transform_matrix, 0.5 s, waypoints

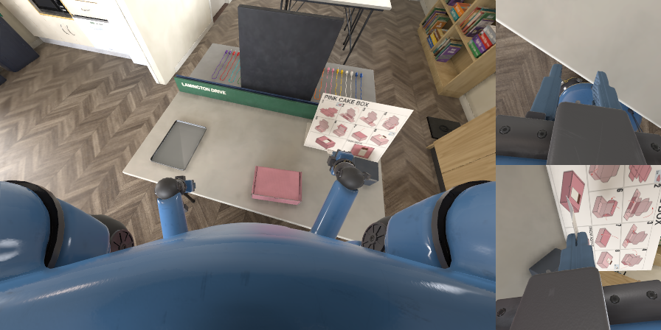R 465 -389 211, 75 -26 -60, 59 -14 80, 0. L 357 280 104, 37 5 -93, 13 -99 0, 40. Base. Head 0 63. Camera 94 1 842, 45 0 -89, 0 -100 0
right matrix: 0.293 0.590 0.752 0.465 0.955 -0.138 -0.264 -0.389 -0.052 0.795 -0.604 0.211; gripper: 0.000
left matrix: 0.920 0.131 0.369 0.357 0.121 -0.991 0.050 0.280 0.372 -0.002 -0.928 0.104; gripper: 0.040
base: 0.000 0.000 0.000
head: 0.000 1.100

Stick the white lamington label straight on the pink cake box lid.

right matrix: 0.230 0.610 0.759 0.425 0.973 -0.119 -0.200 -0.279 -0.032 0.784 -0.620 0.201
left matrix: 0.920 0.131 0.369 0.356 0.121 -0.991 0.050 0.279 0.373 -0.001 -0.928 0.104
head: 0.006 1.090
